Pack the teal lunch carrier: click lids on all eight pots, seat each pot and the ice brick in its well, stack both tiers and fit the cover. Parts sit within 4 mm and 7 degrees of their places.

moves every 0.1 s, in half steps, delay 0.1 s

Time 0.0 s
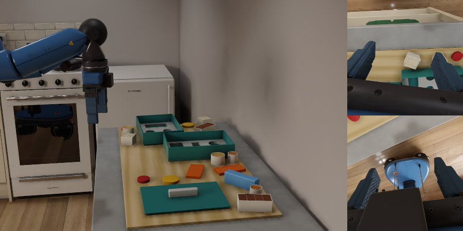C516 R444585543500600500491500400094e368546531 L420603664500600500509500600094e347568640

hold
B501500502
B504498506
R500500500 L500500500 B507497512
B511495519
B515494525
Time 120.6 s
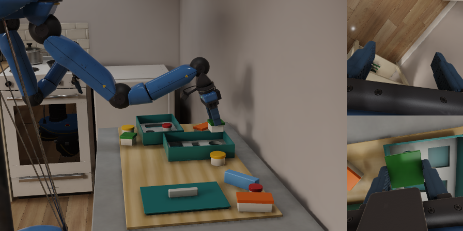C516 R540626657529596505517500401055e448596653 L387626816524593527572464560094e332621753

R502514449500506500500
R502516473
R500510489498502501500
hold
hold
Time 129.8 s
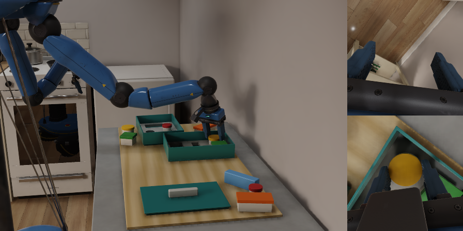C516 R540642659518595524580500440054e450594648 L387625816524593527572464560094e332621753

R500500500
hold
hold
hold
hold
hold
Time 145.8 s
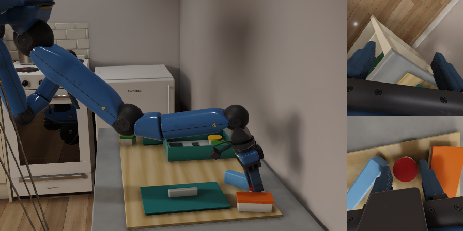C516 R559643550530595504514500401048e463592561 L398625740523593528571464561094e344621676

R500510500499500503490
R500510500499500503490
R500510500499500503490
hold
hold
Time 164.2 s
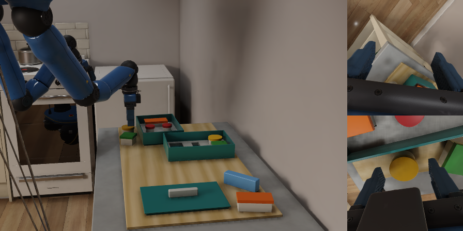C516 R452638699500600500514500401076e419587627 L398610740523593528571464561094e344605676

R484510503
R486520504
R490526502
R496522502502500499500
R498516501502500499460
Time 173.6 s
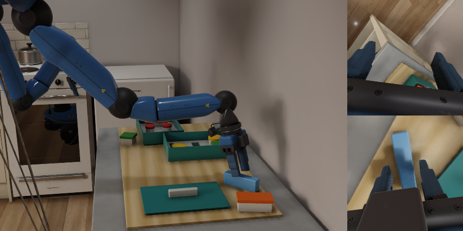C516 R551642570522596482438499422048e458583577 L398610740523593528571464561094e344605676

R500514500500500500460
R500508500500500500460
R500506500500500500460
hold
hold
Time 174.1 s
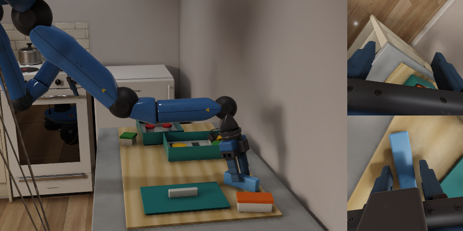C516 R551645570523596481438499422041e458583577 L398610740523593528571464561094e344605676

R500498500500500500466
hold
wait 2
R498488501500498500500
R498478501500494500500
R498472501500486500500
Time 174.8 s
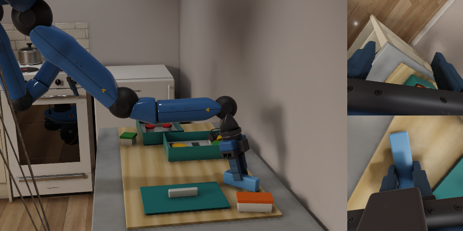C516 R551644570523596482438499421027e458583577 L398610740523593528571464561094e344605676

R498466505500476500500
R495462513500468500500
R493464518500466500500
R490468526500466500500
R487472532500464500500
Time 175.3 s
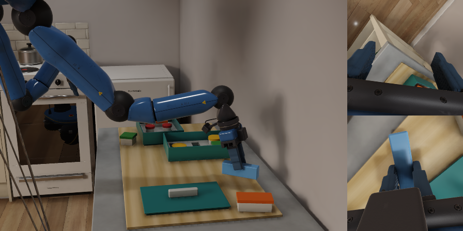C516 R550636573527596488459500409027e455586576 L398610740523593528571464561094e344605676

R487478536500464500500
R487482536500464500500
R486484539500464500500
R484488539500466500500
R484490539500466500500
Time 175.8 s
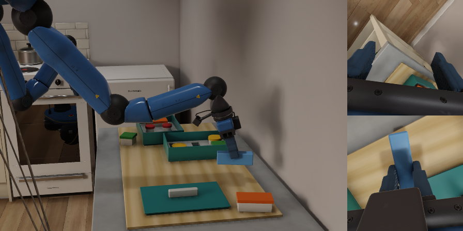C516 R547630582529596497493499400027e451589578 L398610740523593528571464561094e344605676

R486490539502464499500
R485492541500464500500
R483496542501464502500
R484496539500464500500
R486496539500464500500
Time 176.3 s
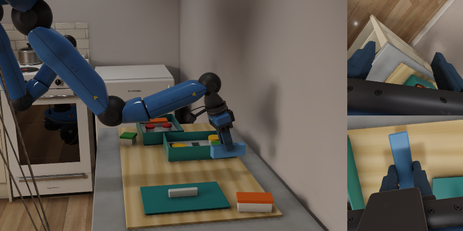C516 R543628594528596508527500404027e449591580 L398610740523593528571464561094e344605676

R485498541500464500500
R485498541500466500500
R484498539500466500500
R484496539502464499500
R484498539502464499500
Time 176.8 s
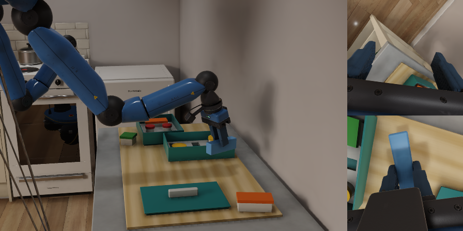C516 R539628605524596516558499419027e448591583 L398610740523593528571464561094e344605676

R484500539500464500500
R485498541501464502500
R485498541501464502500
R484498539500464500500
R484498539500466500500
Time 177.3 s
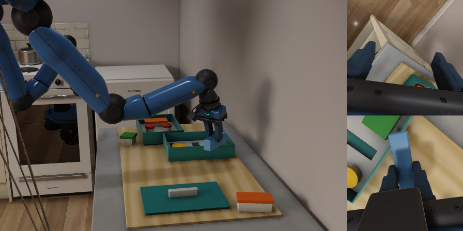C516 R534627617516596525583500444027e449590585 L398610740523593528571464561094e344605676

R483498542500466500500
R484498539500464500500
R484498539500464500500
R484498539502464499500
R484498539502466499500
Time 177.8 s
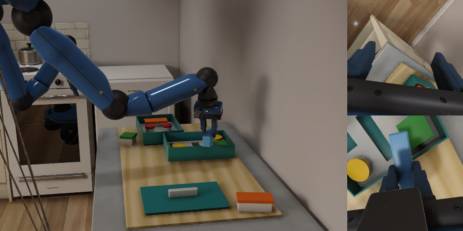C516 R530627628507596528597500476027e451588590 L398610740523593528571464561094e344605676

R484498539500466500500
R486498534500470500500
R488498529500474500500
R493498520500482500500
R497498512500488500500
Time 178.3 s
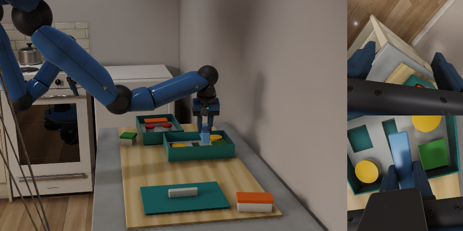C516 R526627638498596529600500506027e453585594 L398610740523593528571464561094e344605676

R498498505
hold
hold
R491502510
R482508525
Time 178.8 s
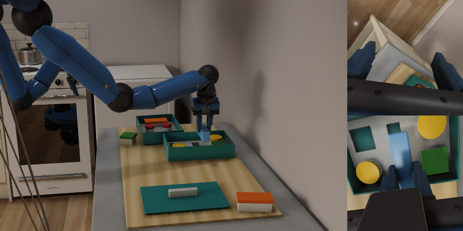C516 R526627640497596529599500512027e454584595 L398610740523593528571464561094e344605676

R479524531
R480542528
R486550519
R494548507
R498536501
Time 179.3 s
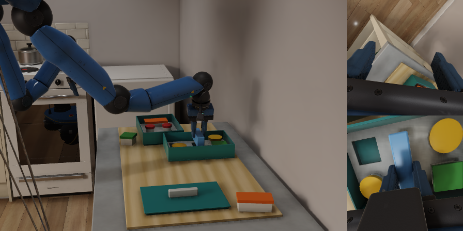C516 R521636647496596529599500512027e450586598 L398610740523593527571464561094e344605676

R499524498
R500518500
R500516500499500498513
hold
R500500500500500500500
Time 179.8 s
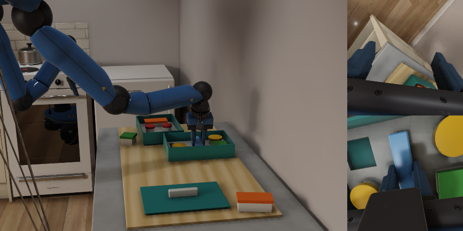C516 R521644647497596529599500512027e450586598 L398610740523593528571464561094e344605676

hold
R500498500
hold
hold
hold
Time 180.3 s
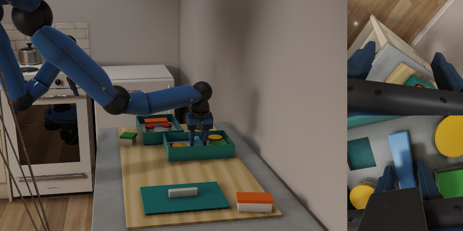C516 R521644647497596529599500512040e450586598 L398610740523593528571464561094e344605676

hold
hold
R500486500
R499472498
R501462493500506500500
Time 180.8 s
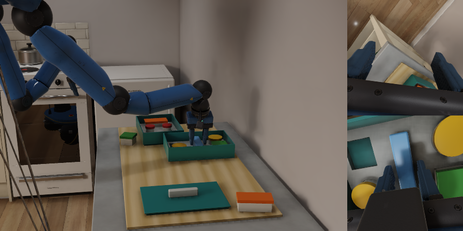C516 R521641647497596529599500512040e450586598 L398610740523593528571464561094e344605676

R505460482500514500530
R511468460500522500500
R517480438500530500500
R521488423501534502500
R525492417501536502500
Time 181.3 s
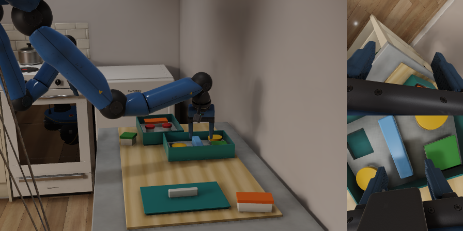C516 R524633636503596529600499492070e448589593 L398610740523593527571464561094e344605676

R525496417500536500500
R524498418500536500500
R523498416498536501500
R525498415497536499500
R525500417500538500500
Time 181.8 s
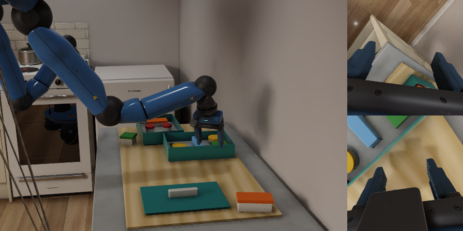C516 R531632613512596526591500458070e447592584 L398610740523593528571464561094e344605676

R525500417500538500500
R525500415500536500500
R525500415500536500500
R525498415498536501500
R525498417497536499500
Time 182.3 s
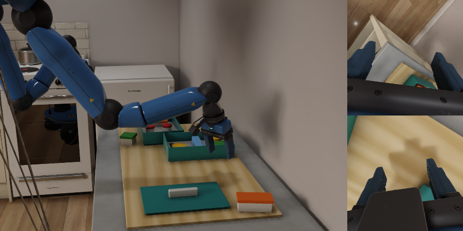C516 R538632589521596521570500428070e447592576 L398610740523593528571464561094e344605676

R525500417499538498500
R523500416500538500500
R525498415500536500500
R525500415500536500500
R525500417500536500500
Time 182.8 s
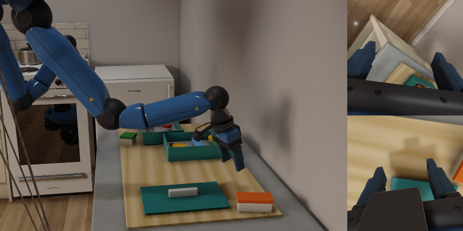C516 R545632566527596512540500408070e450590568 L398610740523593528571464561094e344605676

R524502418497538499500
R524504418497538499500
R524506418500536500500
R521508428500532500500
R516512441500526500500
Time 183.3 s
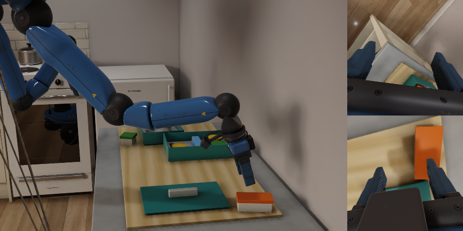C516 R552634543529596502506500400070e456584560 L398610740523593528571464561094e344605676

R511514460499518498500
R507512480499512498500
R501508493
hold
hold
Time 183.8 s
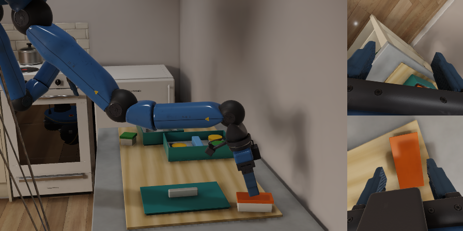C516 R554637535529596498493500400070e459580557 L398610740523593528571464561094e344605676

hold
R505504496
R508510492
R506520493
R503528497
R500522500
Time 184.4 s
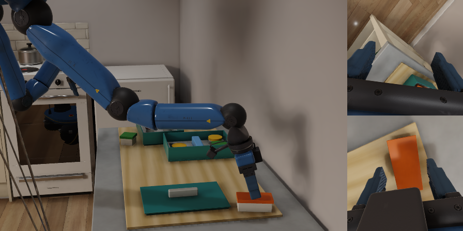C516 R555640534529596498493500400070e461578556 L398610740523593528571464561094e344605676

R500512500498500501460
R500508500498500501460
R500506500500500500460
hold
hold
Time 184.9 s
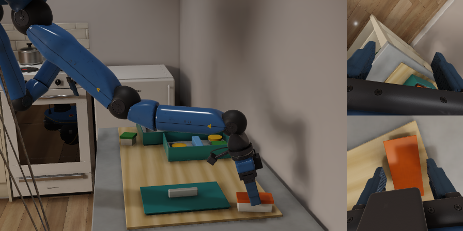C516 R555644534529596497493499400069e461577556 L398610740523593528571464561094e344605676

R497500499500500500460
R498500501500500500490
R500500500500500500490
R500500500500500500490
hold
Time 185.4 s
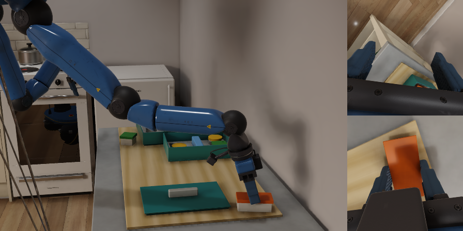C516 R555644534529596498493500400049e461578556 L398610740523593528571464561094e344605676

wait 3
R500496500 L500496500
R500484500e500482500 L500484500e500484500
R500464500e502464499 L500466500e499466498
R500450500e500456500 L498454501e500456500
R497444499e498460501 L497448499e504456505
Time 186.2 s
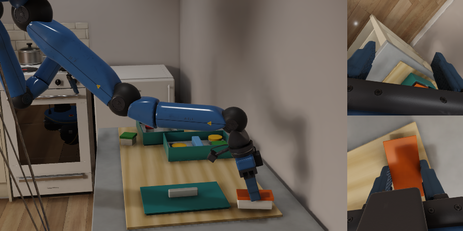C516 R555640534529596498493500400049e461574556 L399606740523593528571464561094e344601677

R497446499e498462501 L497450499e504458505
R500456500e500460500 L500458500e500460500
R500462500e502458499 L501462502e500460500
R500466500e502458499 L500466500e497460497
R500478500e502466499 L500480500e495470493
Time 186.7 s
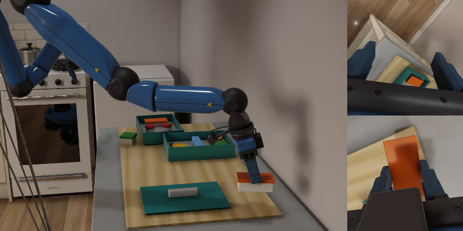C516 R555627534529596498493500400049e461562556 L398593740523593527571464561094e345590677

hold
hold
hold
hold
L498498501
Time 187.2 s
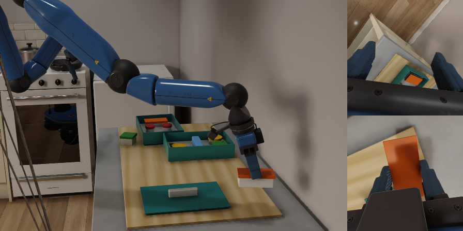C516 R555625534529596498493500400049e461558556 L398591740523593528571464561094e344586676

hold
R496496506
R490496517
R483498536500498500500
R474498557
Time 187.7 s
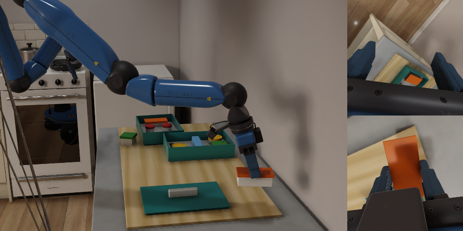C516 R554624536529596498493500400049e460560557 L398591740523593528571464561094e344586676

R467498575500496500500
R459498587500496500500
R457498593500496500500
R456500595500494500500
R457500593500494500500
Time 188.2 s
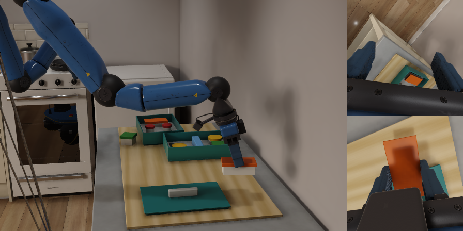C516 R545624557529596498496499400049e448572567 L398591740523593528571464561094e344586676

R457500593501496502500
R458498594501496502500
R458498594502494499500
R458500594502494499500
R457500593500494500500
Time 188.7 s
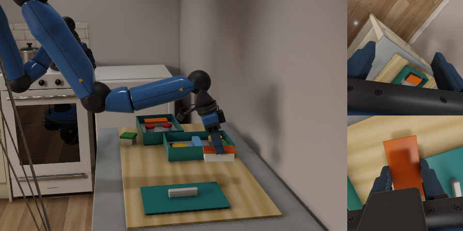C516 R533624583529596500501499400049e437579577 L398591740523593528571464561094e344586676

R457498593
R457498593500496500500
R458498594501494502500
R458498594501494502500
R457498593502496499500
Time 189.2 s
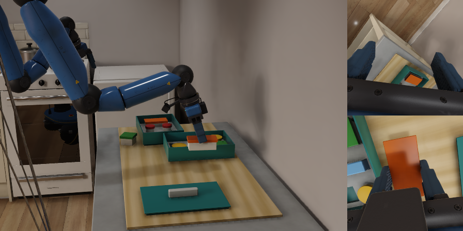C516 R521625609529596501506499400049e429582585 L398591740523593528571464561094e344586676

R457500593502496499500
R457498593500494500500
R458498594500494500500
R458498594501494502500
R457498593
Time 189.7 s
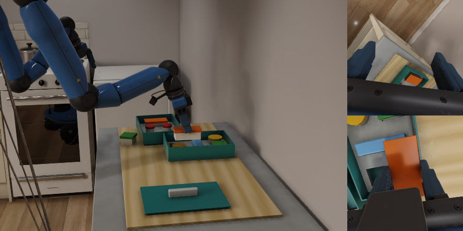C516 R509625636529596502510499401049e425582593 L398591740523593528571464561094e344586676

R457498593502496499500
R457500593502494499500
R457500593500494500500
R457504593500494500500
R461506586
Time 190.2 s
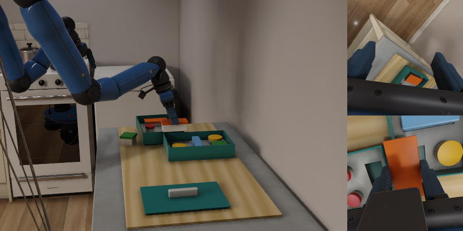C516 R498625662529596503515499401049e425579604 L398591740523593528571464561094e344586676

R466510573502496499500
R475514552
R485516530501498502500
R493510514
hold
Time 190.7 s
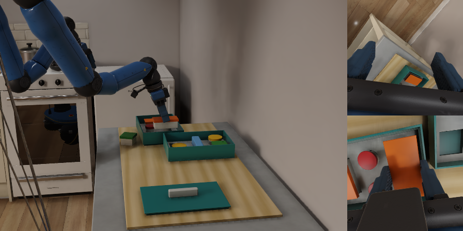C516 R490629680529596505518499402049e425574613 L398591740523593528571464561094e344586676

hold
R500498500
hold
hold
hold
R489506496
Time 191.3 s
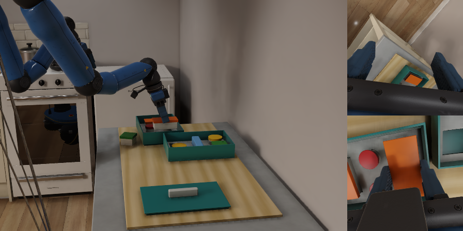C516 R489630681528596505518500402049e425574613 L398591740523593528571464561094e344586676

R480516493
R482532495
R488544498
R493542499
R497530499
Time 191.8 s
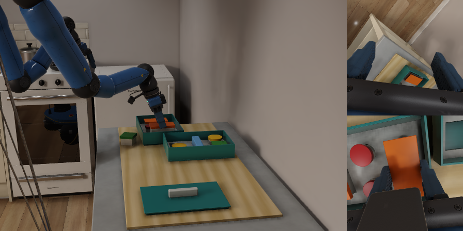C516 R486637680528596505518499402049e423576612 L398591740523593528571464561094e344586676

R500522500
R499518498500500500510
hold
R499500498
R499500498500500500500
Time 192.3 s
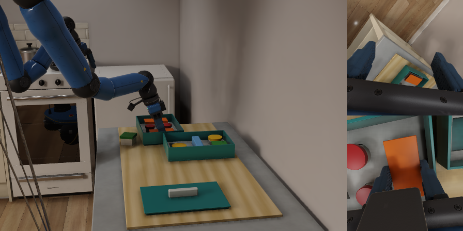C516 R486642680529596505518500402049e423576612 L398591740523593528571464561094e344586676

hold
hold
hold
hold
hold
R500486500
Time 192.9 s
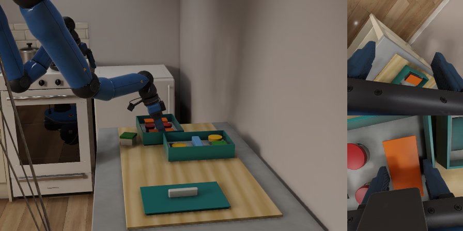C516 R486642679529596505518500402059e423576612 L398591740523593528571464561094e344586676

R500472500
R498462501
R489458500499498503517
R470464502498498505500
R447474503499498507500
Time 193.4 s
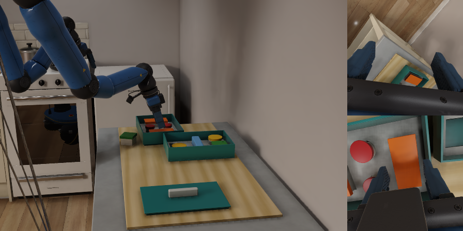C516 R484633680528596505519500402059e422576611 L398591740523593528571464561094e344586676

R424480505498498510500
R407486505497498512500
R400490506497496514500
R398494505497496514500
R397496508497496514500
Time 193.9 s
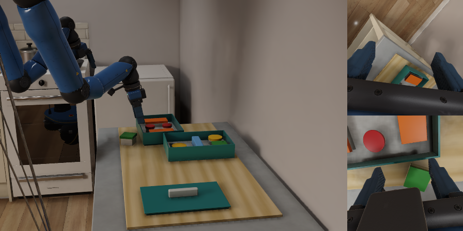C516 R461629681517598504522500402076e415580609 L398591740523593528571464561094e344586676

R397498508497496514500
R397498508497498512500
R398498505495498513500
R411498506497496512500
R428500505498498512500
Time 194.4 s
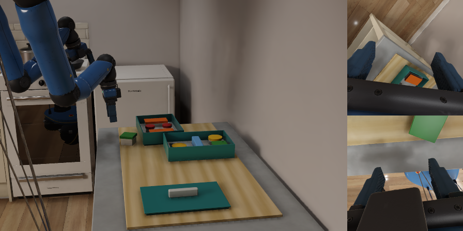C516 R432628683505600501525500403076e406582607 L398591740523593528571464561094e344586676

R449500502
R468500501498498505500
R485500500
hold
hold
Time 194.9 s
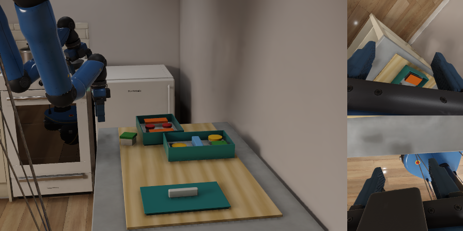C516 R422628684500600500526500404076e403582607 L398591740523593528571464561094e344586676

hold
B502504493
B506509480
B510515465
B514521454
B518525444
